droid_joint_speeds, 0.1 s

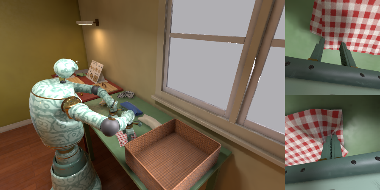R joints 109 77 -122 121 -124 83 38, 383 -374 24, -1 -1 -100, -30 -95 1, 2. L joints 86 -16 -95 76 110 -105 -69, 377 -159 29, 1 1 -100, -26 -97 -2, 37. Torso joints 280. Base. Camera -78 -1149 819, 55 72 -43, 80 -61 0

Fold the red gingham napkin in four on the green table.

[0.00, 0.01, 0.00, 0.00, 0.00, 0.00, -0.01, 1.00, -0.03, -0.19, -0.13, 0.02, -0.07, 0.08, 0.41, 0.62, 0.000, 0.000, 0.000, 0.00]
